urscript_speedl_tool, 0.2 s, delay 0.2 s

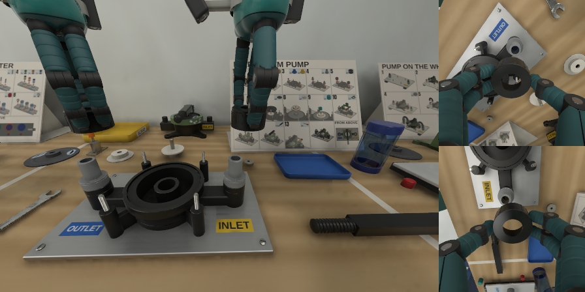R 44 43 214, -1 100 1, -1 -1 100, 42, tips 0 -30 145, 12 29 147, -12 29 147. L -185 45 209, 1 100 0, -65 0 76, 42, tips 0 30 145, 12 -30 147, -12 -29 147. Base. Head 0 25. Camera 213, 0 42 91, 100 0 0

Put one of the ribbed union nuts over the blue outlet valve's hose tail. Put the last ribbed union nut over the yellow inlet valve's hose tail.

speedl(in_tool([0.021, -0.015, 0.044, 0.00, -0.02, -0.04]), a=5) # right
rq_move(201) # right
set_thumb([0.000, 0.000, 0.000]) # right
set_index([0.000, 0.000, 0.000]) # right
set_middle([0.000, 0.000, 0.000]) # right
speedl(in_tool([0.030, 0.004, 0.042, 0.00, 0.00, -0.04]), a=5) # left
rq_move(200) # left
set_thumb([0.000, 0.000, 0.000]) # left
set_index([0.000, 0.000, 0.000]) # left
set_middle([0.000, 0.000, 0.000]) # left
set_base([0.000, 0.000, 0.00])
set_head([0.00, 0.00])
